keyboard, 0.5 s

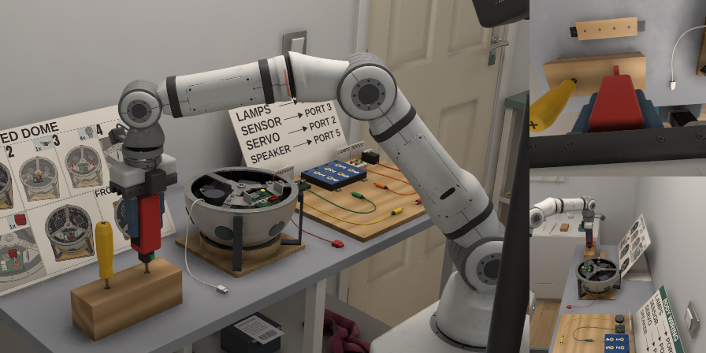R -193 631 1283, 0 100 0, 71 0 70, 42. Base. Camera 795, 1 38 92, 100 -3 0

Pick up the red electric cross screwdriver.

> r29 x10
